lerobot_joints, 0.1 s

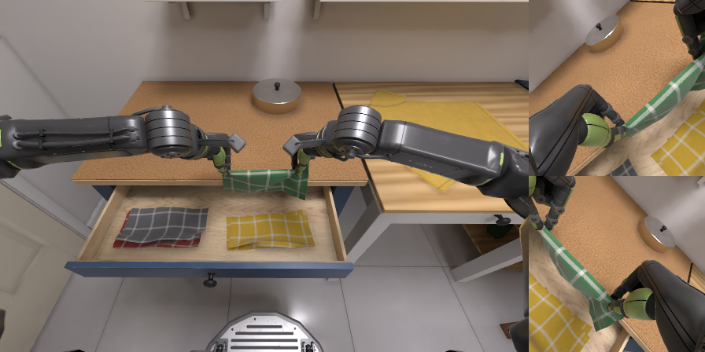R joints 77 43 -79 118 -125 72 -121, 470 -83 889, -3 8 -100, 94 33 0, 0, tips 14 41 126, 17 56 127, 7 45 62, -10 43 56, -22 42 51. L joints 94 44 -98 121 55 -66 75, 469 98 890, -1 -8 -100, -98 20 0, 0, tips 14 -39 125, 17 -54 126, 7 -45 63, -10 -43 56, -22 -42 51. Torso joints 343. Base. Head 0 50. Camera 100 0 1307, 64 0 -77, 0 -100 0
{"right_j1.pos": 77.5, "right_j2.pos": 43.1, "right_j3.pos": -78.7, "right_j4.pos": 118.3, "right_j5.pos": -125.2, "right_j6.pos": 72.1, "right_j7.pos": -120.9, "right_grip.pos": 0, "right_thumb_x.pos": 14.2, "right_thumb_y.pos": 40.8, "right_thumb_z.pos": 126.0, "right_index_x.pos": 16.8, "right_index_y.pos": 55.6, "right_index_z.pos": 126.7, "right_middle_x.pos": 6.6, "right_middle_y.pos": 44.9, "right_middle_z.pos": 62.4, "right_ring_x.pos": -9.7, "right_ring_y.pos": 43.3, "right_ring_z.pos": 55.6, "right_little_x.pos": -22.0, "right_little_y.pos": 41.7, "right_little_z.pos": 50.8, "left_j1.pos": 93.8, "left_j2.pos": 44.5, "left_j3.pos": -97.8, "left_j4.pos": 120.5, "left_j5.pos": 55.3, "left_j6.pos": -66.5, "left_j7.pos": 75.3, "left_grip.pos": 0, "left_thumb_x.pos": 14.4, "left_thumb_y.pos": -39.2, "left_thumb_z.pos": 125.2, "left_index_x.pos": 17.1, "left_index_y.pos": -53.5, "left_index_z.pos": 126.2, "left_middle_x.pos": 6.6, "left_middle_y.pos": -45.3, "left_middle_z.pos": 62.5, "left_ring_x.pos": -9.7, "left_ring_y.pos": -42.6, "left_ring_z.pos": 55.7, "left_little_x.pos": -21.9, "left_little_y.pos": -41.6, "left_little_z.pos": 50.7, "t1.pos": 342.9, "forward.pos": 0.0, "left.pos": 0.0, "turn_left.pos": 0.0, "pan.pos": 0.1, "tilt.pos": 50.0}

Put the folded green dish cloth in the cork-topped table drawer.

{"right_j1.pos": 74.6, "right_j2.pos": 44.1, "right_j3.pos": -80.1, "right_j4.pos": 117.5, "right_j5.pos": -127.6, "right_j6.pos": 68.4, "right_j7.pos": -122.9, "right_grip.pos": 0, "right_thumb_x.pos": 16.6, "right_thumb_y.pos": 58.8, "right_thumb_z.pos": 120.1, "right_index_x.pos": 19.0, "right_index_y.pos": 38.6, "right_index_z.pos": 120.6, "right_middle_x.pos": 6.6, "right_middle_y.pos": 44.9, "right_middle_z.pos": 62.8, "right_ring_x.pos": -9.8, "right_ring_y.pos": 42.8, "right_ring_z.pos": 55.8, "right_little_x.pos": -21.5, "right_little_y.pos": 41.5, "right_little_z.pos": 51.0, "left_j1.pos": 90.6, "left_j2.pos": 43.7, "left_j3.pos": -98.8, "left_j4.pos": 119.9, "left_j5.pos": 51.2, "left_j6.pos": -65.4, "left_j7.pos": 76.9, "left_grip.pos": 0, "left_thumb_x.pos": 16.3, "left_thumb_y.pos": -54.0, "left_thumb_z.pos": 120.3, "left_index_x.pos": 19.3, "left_index_y.pos": -38.3, "left_index_z.pos": 120.4, "left_middle_x.pos": 6.6, "left_middle_y.pos": -45.1, "left_middle_z.pos": 63.2, "left_ring_x.pos": -10.7, "left_ring_y.pos": -42.2, "left_ring_z.pos": 55.9, "left_little_x.pos": -21.4, "left_little_y.pos": -41.4, "left_little_z.pos": 51.0, "t1.pos": 342.9, "forward.pos": 0.0, "left.pos": 0.0, "turn_left.pos": 0.0, "pan.pos": 0.1, "tilt.pos": 50.0}
